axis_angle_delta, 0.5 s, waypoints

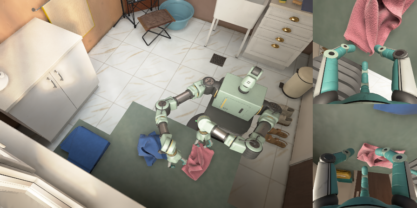R 583 -183 919, 0 34 -94, -94 32 12, 58, tips 0 -37 147, 32 18 147, -32 18 147. L 382 -85 900, 11 23 -97, 82 -57 -4, 52, tips 0 34 147, 30 -17 146, -29 -17 146. Base. Camera 903 -171 2183, -44 -23 -87, -47 88 0

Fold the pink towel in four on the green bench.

right position: 0.0 0.0 0.0; gripper: 5.8; thumb: 0.0 0.0 0.0; index: 0.0 0.0 0.0; middle: 0.0 0.0 0.0
left position: 0.7 14.3 1.7; rotation: -0.69 0.21 0.69 15.5; gripper: 5.6; thumb: 0.0 0.3 0.0; index: 0.2 -0.1 0.0; middle: -0.2 -0.1 0.0
base: 0.0 0.0 0.0
